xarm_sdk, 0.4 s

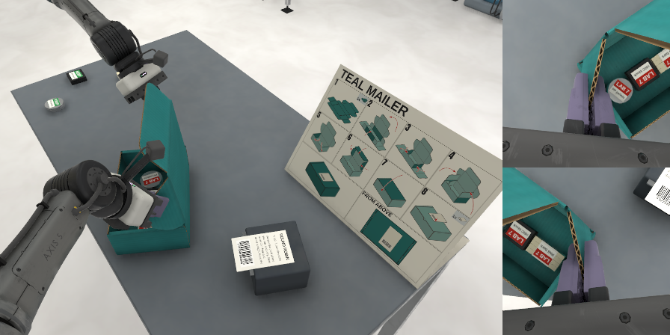R 504 -127 186, 51 34 -79, 61 -79 5, 2. L 535 156 186, 44 -44 -78, -76 -65 -6, 2. Base. Camera 575 -587 751, 16 66 -73, 97 -23 0
right.set_servo_cartesian([504.5, -126.7, 186.4, 176.0, -37.9, 40.2])
right.set_gripper_position(23)
left.set_servo_cartesian([534.9, 156.1, 186.4, -175.8, -38.1, -52.2])
left.set_gripper_position(23)
base.move(0.0, 0.0, 0.0)

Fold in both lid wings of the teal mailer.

right.set_servo_cartesian([482.2, -102.5, 176.7, 176.2, -47.2, 9.2])
right.set_gripper_position(1)
left.set_servo_cartesian([508.8, 138.6, 176.2, -175.9, -47.1, -21.5])
left.set_gripper_position(2)
